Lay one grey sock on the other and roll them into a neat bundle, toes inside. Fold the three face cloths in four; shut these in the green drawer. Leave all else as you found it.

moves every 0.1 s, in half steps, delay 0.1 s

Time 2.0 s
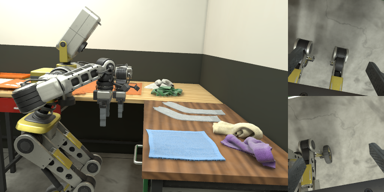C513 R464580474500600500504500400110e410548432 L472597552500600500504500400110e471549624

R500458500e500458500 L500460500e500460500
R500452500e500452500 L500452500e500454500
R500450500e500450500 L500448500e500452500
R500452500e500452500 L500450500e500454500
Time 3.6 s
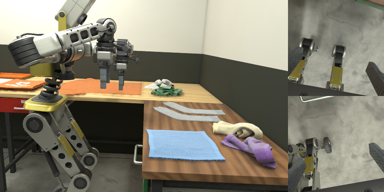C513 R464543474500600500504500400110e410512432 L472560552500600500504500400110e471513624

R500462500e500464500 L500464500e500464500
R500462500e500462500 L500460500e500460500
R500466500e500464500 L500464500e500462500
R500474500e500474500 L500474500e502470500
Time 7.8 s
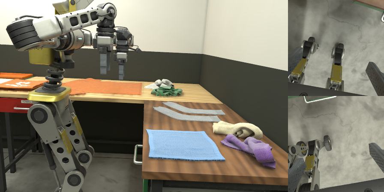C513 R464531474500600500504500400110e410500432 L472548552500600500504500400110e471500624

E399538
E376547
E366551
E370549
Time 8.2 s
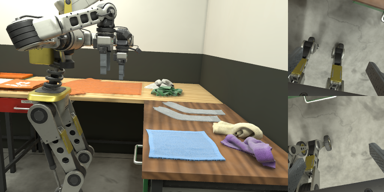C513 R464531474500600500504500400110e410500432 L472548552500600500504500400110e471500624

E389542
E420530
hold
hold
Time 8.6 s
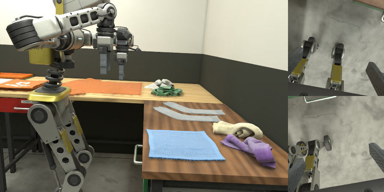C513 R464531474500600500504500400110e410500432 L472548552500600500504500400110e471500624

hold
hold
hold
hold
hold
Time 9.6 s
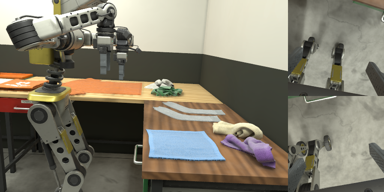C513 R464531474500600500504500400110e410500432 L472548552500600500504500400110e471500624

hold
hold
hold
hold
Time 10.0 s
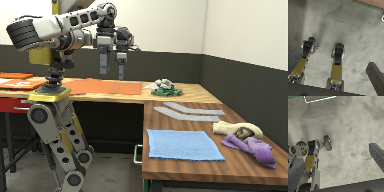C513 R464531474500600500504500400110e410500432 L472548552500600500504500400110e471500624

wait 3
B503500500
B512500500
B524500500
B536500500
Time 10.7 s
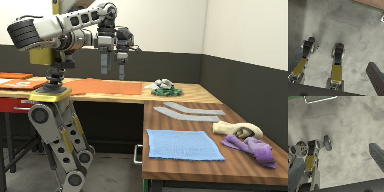C513 R465531474500600500504500400110e412500432 L473548552500600500504500400110e473500624

B547500500
B555500500
B560500500
B562500500
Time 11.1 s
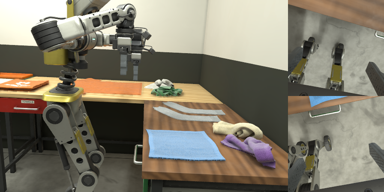C513 R485531475500600500504500400110e431500433 L493548553500600500504500400110e493500625

B563500500
B560500500
B555500500
B547500500
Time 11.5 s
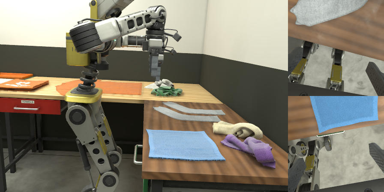C513 R513531476500600500504500400110e459500434 L521548554500600500504500400110e520500626

B537500500
B526500500
B513500500
hold
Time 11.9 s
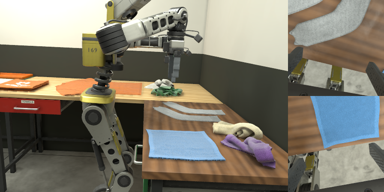C513 R530531477500600500504500400110e476500435 L538548555500600500504500400110e538500627

hold
hold
hold
hold
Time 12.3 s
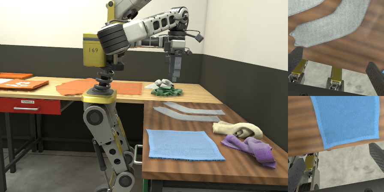C513 R530531477500600500504500400110e477500435 L538548555500600500504500400110e538500627

hold
hold
R500510500e500510500 L500510500e500510500
R500524500e500524500 L500526500e500524500
R500540500e500538500 L500540500e500538500
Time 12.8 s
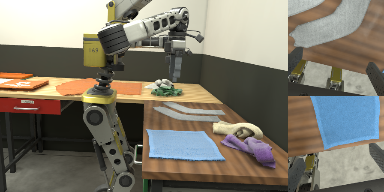C513 R531532477500600500504500400110e477501435 L539549555500600500504500400110e538501627

R500550500e500550500 L500548500e500546500
R500554500e500556500 L500552500e500550500
R500548500e500550500 L500548500e500546500
R500540500e500542500 L500542500e501542502
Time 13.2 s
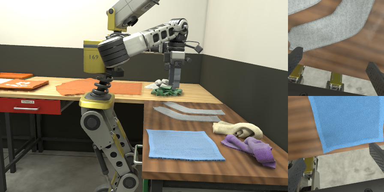C513 R531542477500600500504500400110e477511435 L539559555500600500504500400110e538510627

R500536500e500536500 L500538500e500540500
R500530500e500528500 L500530500e500534500
R500516500e500514500 L500516500e502522499
hold
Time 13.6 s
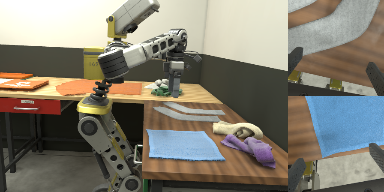C513 R531551477500600500504500400110e477519435 L539568555500600500504500400110e538519627

hold
hold
hold
L500504525500512500495
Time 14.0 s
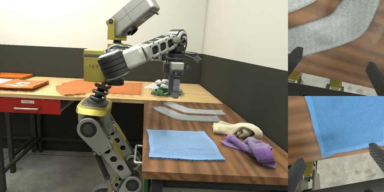C513 R531551477500600500504500400110e477520435 L539568555500600500504500400110e538520627

L502506552500524500489
L503506563500528500500
L502508561500528500495
L502508559500528500500
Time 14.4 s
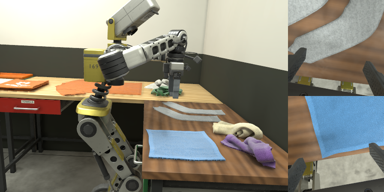C513 R531551477500600500504500400110e477520435 L539569564500600500490500400099e537521636

L502508561500528500494
L502506561500528500500
L502506561501528502495
L504508560503528501500
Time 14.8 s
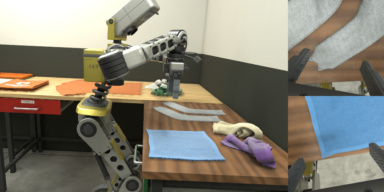C513 R531551477500600500504500400110e477520435 L540570578500600499469499405088e533523649

L502508561502528499495
L502508559500528500500
L502508559500528500494e465496552
L504508560500528500500
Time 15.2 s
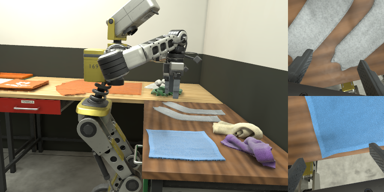C513 R531551477500600500504500400110e477520435 L540572591500600500449500414078e526524662

L504506560500528500495
L502506561500528500500
L502506561502528499494
L502508561502528499500
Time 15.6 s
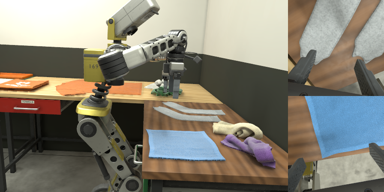C513 R531551477500600500504500400110e477520435 L541574604500600499432499427067e517524673

L502508561500528500495
L502506559500528500500
L502506554500526500500
L501504534500516500500
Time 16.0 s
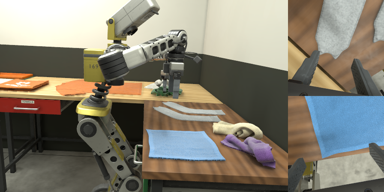C513 R531551477500600500504500400110e477520435 L541575618500600499418500443056e507524681

L500502513
hold
hold
hold
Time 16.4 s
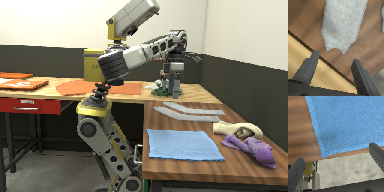C513 R531551477500600500504500400110e477520435 L541576622500600499414500449056e503524684

R502502499
R506506500504504499500
R513510500508508497500
R519516500510510499500e504528501
R524522502514514497500
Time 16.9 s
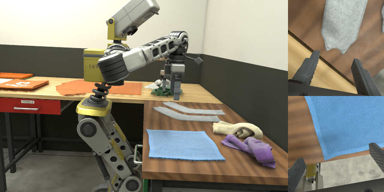C513 R533553477501600504500504400110e477522435 L541576622500600499414500449056e503524684

R532526506516516497500e510546505
R539532509518516498500e515548507
R548536517520518497500e526554512
R554542528522518496500e532562518
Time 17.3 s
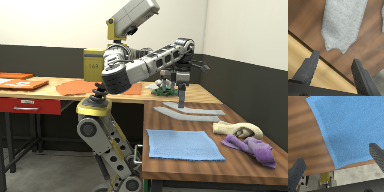C513 R540559478504599517489517402110e479531436 L541576622500600499414500449056e503524684

R560546538521516499500e543562525
R567548553521514499500
R573546568519510500500
R575542582515506499500e572546547
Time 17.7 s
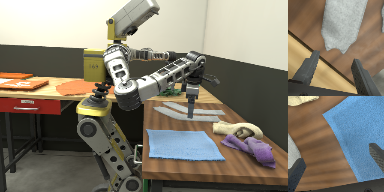C513 R554569488507595532478532408110e489545442 L541576622500600500414500449056e503524684

R576536594510504499500e580532552
R576530607506500498500e585522559
R573524616501496496500e590510568
R568514620495494493500e587496573
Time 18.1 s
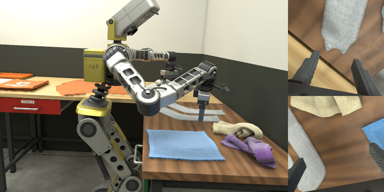C513 R571577510508592537477538410110e506553454 L541576622500600500414500449056e503524684

R562506622490492491500e584484576
R557498620486492486500e580472578
R550492612481492483500e572464578
R547486602480490479500e563454577
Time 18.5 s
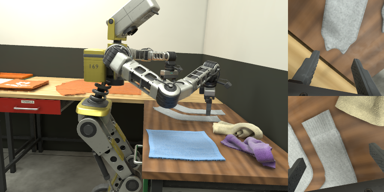C513 R584578537513595530485531406110e525550471 L541576622500600500414500449056e503524684

R543480591479492476500e554448574
R538478578477492476500e544446571
R534476566479492476500e535446564
R533474556481494475500e524454555
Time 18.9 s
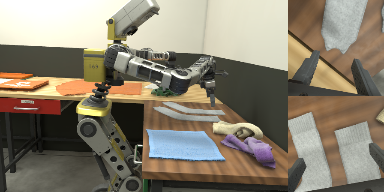C513 R593573556527595514496516401110e538539488 L541576622500600500414500449056e503524684

R529472545483496476500e517460547
R523474534484496480500e511464538
R518480526488498483500e509468531
R513484519492498488500e506474523
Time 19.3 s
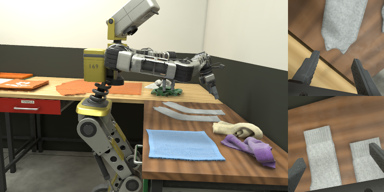C513 R599568565542591503500503400110e542529499 L541576622500600500414500449056e503524684

R508490510495498493500
R504496505499500496500
hold
R500500500
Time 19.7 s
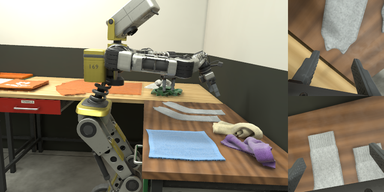C513 R601566567547588500501500400110e543526502 L541576622500600499414500449056e503524684

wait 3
R508516510499498498486 L502510495
R517532519501498496472 L504520492
R521538524501500496500 L506524492
R519536523501500496460 L506522492
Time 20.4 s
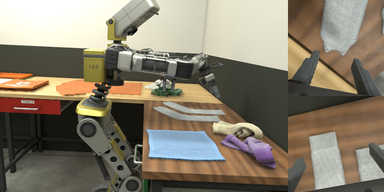C513 R602570569548588501502500400110e543527505 L542578621500600500414500449056e504525683

R519534523501500496460 L505520490
R521536522501500496461 L503522490
R520534521501500496500 L504524492e508504493
R517534517499500496500 L506522492e511502490
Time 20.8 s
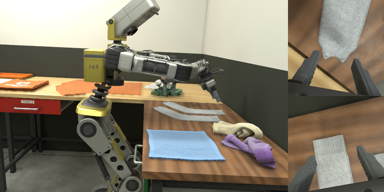C513 R607577574551586501501500400059e543531511 L543583619500600500414500449056e506528682

R514532514499500496500 L506520492
R511530513 L504522492500498500500
R512528509 L504522492
R510528505 L503522490
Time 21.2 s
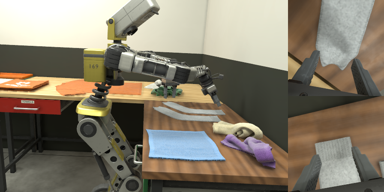C513 R610585578553585500501500400054e542534517 L544588617500600500414500448056e508529680

R508528506 L505522490
R508526506 L504522492
R506516504
L501504497
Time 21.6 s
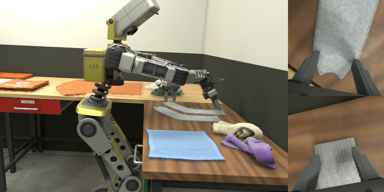C513 R612591579553585500501500400054e541537521 L545593615500600500415500448056e510531678

hold
L500500500
R500502500
R504512499 L500510500
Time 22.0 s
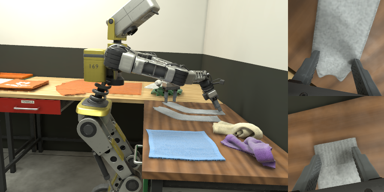C513 R612591579553585501501500400054e540538521 L545593615500600500415500448056e510531678

R506522500 L500520500
R504520501 L500518500
R503510501 L500510500
R500504500 L500506500500500500497
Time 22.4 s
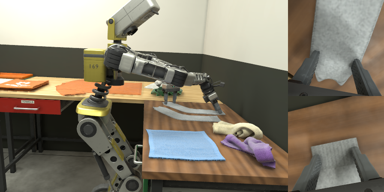C513 R613595579553585500501500400054e540539522 L545596615500600500414500448056e510533678

R500504500
hold
R500504500
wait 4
R500504500500500500492 L500504500500500500493
hold
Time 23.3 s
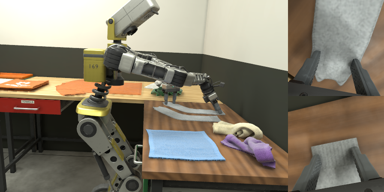C513 R613595579553585501501500400054e540539523 L545596615500600500414500448053e510533678

hold
hold
R500504500501500502495 L501504502501500502494
hold
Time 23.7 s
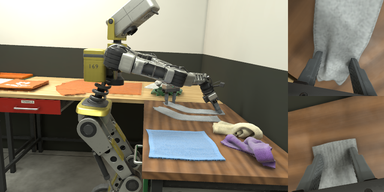C513 R613595579553585501502500400046e540539523 L545596615501600500414500448046e510533678

hold
hold
R500504500500500500493 L498504501500500500494
hold
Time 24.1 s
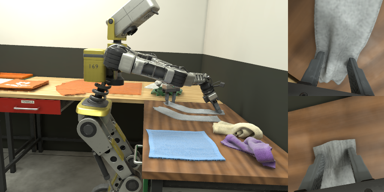C513 R613595579553585501502500400034e540539523 L545596615500600500414500448035e510533678

hold
hold
R500504500499500503495 L498504501501500502494
hold
R500504500500500500500
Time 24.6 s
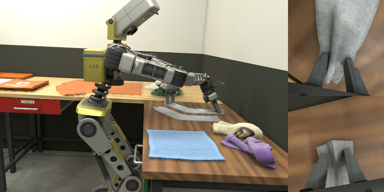C513 R613595579553585501502500400029e540539523 L545596615500600500414500448029e510533678

hold
R499504498500500500494 L501504502500500500494
hold
hold
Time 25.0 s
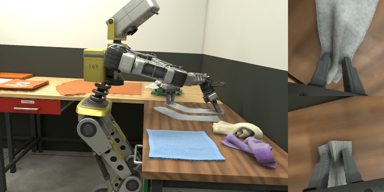C513 R613595579553585501502500400023e540539522 L545596615500600500414500448023e510533678

R500504500
R500504500501500502494 L498504501500500500494
hold
hold
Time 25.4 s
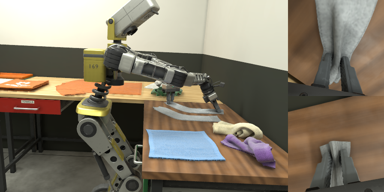C513 R613595579553585501502500400017e540539522 L545596615501600500414501448017e510533678

hold
R500504500498500501494 L498504501501500502494
hold
hold
hold
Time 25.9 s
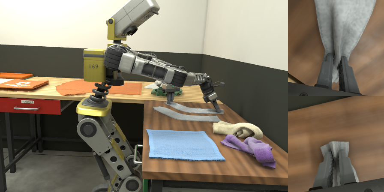C513 R613595579553585501502500400012e540539523 L545596615501600500414500448011e510533678

R500504500500500500494 L501504502501500502494
R500504500500500500494 L501504502501500502494
hold
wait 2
L500504500500498500490
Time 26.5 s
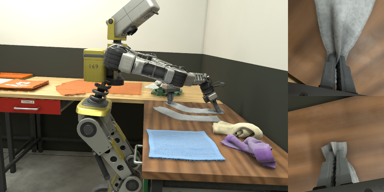C513 R613595579553585501502500400004e540539523 L545596615500600500414500449004e510533678

hold
L501504502500500500500
hold
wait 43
R499484498 L498484501
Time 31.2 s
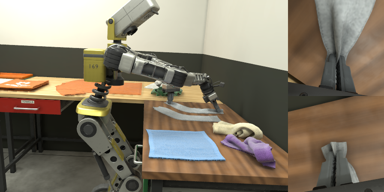C513 R613595579553585501502500400004e540539523 L545596615500600500414500448004e510533678

R499464498 L498464501
R499450498e509472488 L500452500
R499448498e509466490 L499448498
R501446497 L499446498
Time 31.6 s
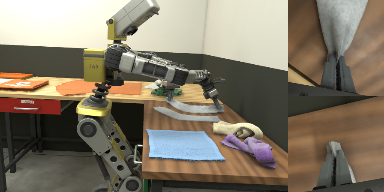C513 R613589579553585501502500400004e541536521 L545590615500600500415500448004e510530678

R499442498 L499444498
R499442498 L497442499
R499444496 L497444497e507470495
R497448492 L497448492
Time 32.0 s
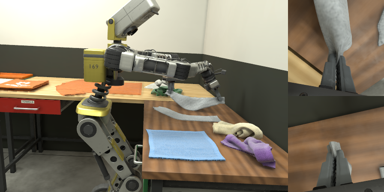C513 R613576579553585501502500400004e542530519 L545577615500600500415500448004e510526678

R494452489 L493452487
R492458484 L491460482
R488466477 L489466476
R485474469 L485474469
